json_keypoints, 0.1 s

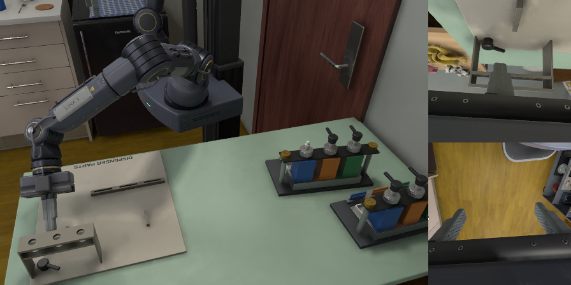R 252 -279 303, 0 0 -100, 0 100 0, 110. L 584 531 87, 21 73 -65, -96 28 0, 0. Base. Camera 510 1196 775, -37 -69 -62, -88 47 1
{"right": {"points": [252.1, -279.2, 423.3, 252.0, -344.2, 303.3, 252.0, -214.2, 303.3]}, "left": {"points": [558.4, 443.6, 164.8, 574.2, 534.2, 87.0, 593.4, 528.6, 87.0]}, "base": [0.0, 0.0, 0.000]}

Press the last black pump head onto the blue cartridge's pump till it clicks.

{"right": {"points": [251.9, -279.3, 423.1, 251.9, -344.2, 303.1, 251.9, -214.2, 303.2]}, "left": {"points": [586.4, 446.7, 148.5, 603.1, 539.8, 74.0, 622.5, 534.1, 74.0]}}
